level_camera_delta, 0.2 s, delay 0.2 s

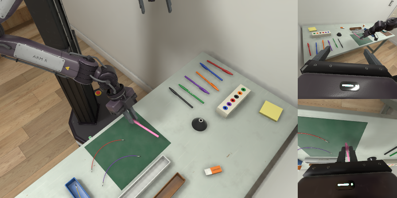R -65 754 452, 38 89 -27, 58 0 82, 12. L 33 554 883, 17 37 -91, -97 -11 -23, 110. Camera 1610, 0 81 59, 100 0 0

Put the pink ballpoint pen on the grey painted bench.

R496517495500501500498 L500500500
